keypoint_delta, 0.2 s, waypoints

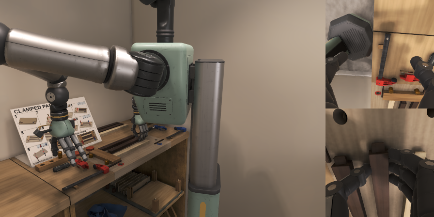R -143 527 1363, 2 100 -3, 81 -4 -58, 22, tips 0 -20 144, 23 20 146, 0 19 146, -23 19 146. L -369 390 797, 0 100 -1, -81 0 59, 99, tips 0 59 145, 23 -102 129, 0 -58 146, -23 -102 129. Base. Camera 1413, 0 24 97, 100 -1 0

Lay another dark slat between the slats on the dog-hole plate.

R496502494511499491488501508t500522491i500487496m500487496r500487495 L500500500497500502504500497t500500500i500500500m500500500r500500500 B500500500
